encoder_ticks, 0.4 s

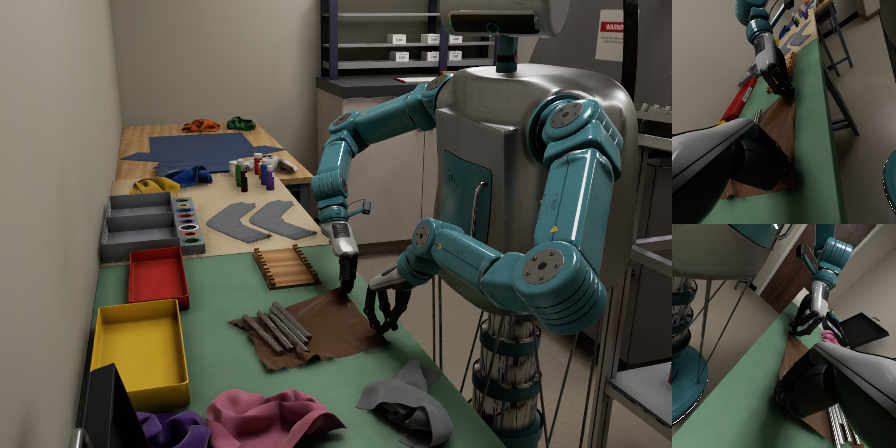R joints 59 58 -87 123 76 -40 -26, 326 -126 32, 1 6 -100, 9 99 6, 0, tips 9 50 119, 18 53 124, 5 56 125. L joints 53 48 -88 135 28 -58 38, 306 77 33, 0 0 -100, -57 82 0, 0, tips 10 -52 120, 20 -38 119, 3 -56 127. Torso joints 342. Base. Camera 712 1114 589, -27 -91 -31, -96 28 0
2724,2710,1063,3447,2909,1592,1748,0,9,50,119,18,53,124,5,56,125,2655,2600,1048,3582,2366,1392,2475,0,10,-52,120,20,-38,119,3,-56,127,342,0,0,2048

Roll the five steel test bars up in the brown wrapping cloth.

2721,2713,1062,3452,2903,1594,1751,0,18,68,110,20,37,116,5,47,120,2659,2602,1044,3583,2371,1399,2463,0,18,-70,110,19,-33,116,5,-43,120,342,0,0,2048
